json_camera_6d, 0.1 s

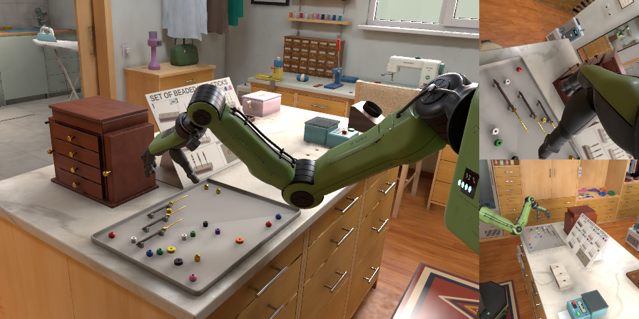R -159 37 992, 6 76 64, -96 -14 25, 96, tips 15 -12 123, 21 106 124, 4 102 125, -13 105 122. Base. Camera 551, 4 -93 -36
{"arm": {"position": [-0.159, 0.037, 0.992], "rotation": [-0.279, 0.631, -0.723, -0.958, -0.137, 0.251], "gripper": 0.096, "thumb": [0.015, -0.012, 0.123], "index": [0.021, 0.106, 0.124], "middle": [0.004, 0.102, 0.125], "ring": [-0.013, 0.105, 0.122]}, "base": [0.000, 0.000, 0.000]}

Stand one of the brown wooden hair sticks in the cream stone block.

{"arm": {"position": [-0.158, 0.036, 0.992], "rotation": [-0.280, 0.632, -0.723, -0.958, -0.137, 0.251], "gripper": 0.075, "thumb": [0.015, -0.012, 0.123], "index": [0.016, 0.106, 0.124], "middle": [0.005, 0.047, 0.090], "ring": [-0.010, 0.042, 0.093]}, "base": [0.000, 0.000, 0.000]}
